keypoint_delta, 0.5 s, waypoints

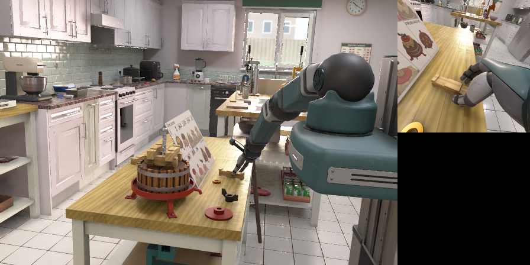R 189 500 1535, -44 87 23, 47 0 88, 44, tips 15 18 124, 21 76 125, 4 77 125. Base. Camera 531, 1 21 98, 100 -4 0

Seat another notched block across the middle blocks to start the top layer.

R500500500511501521489501479t500512500i500488500m500488500 B500500500
